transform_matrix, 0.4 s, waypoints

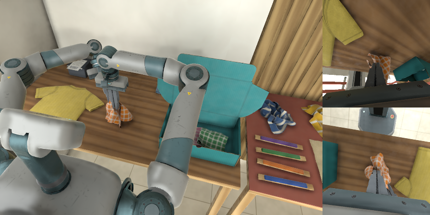R 525 65 134, 0 0 -100, 0 100 0, 2. L 595 129 100, -47 -42 -78, 62 -78 5, 2. Base. Camera -126 -287 840, 70 15 -70, 24 -97 3
right matrix: -1.000 -0.003 0.002 0.525 -0.003 1.000 -0.001 0.065 -0.002 -0.001 -1.000 0.134; gripper: 0.002
left matrix: 0.629 0.622 -0.467 0.595 0.459 -0.782 -0.423 0.129 -0.628 0.052 -0.777 0.100; gripper: 0.002
base: 0.000 0.000 0.000

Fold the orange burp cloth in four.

right matrix: -1.000 -0.001 0.005 0.533 -0.001 1.000 -0.002 0.070 -0.005 -0.002 -1.000 0.105; gripper: 0.005
left matrix: 0.507 0.781 -0.363 0.595 0.594 -0.623 -0.510 0.150 -0.625 0.043 -0.780 0.097; gripper: 0.000
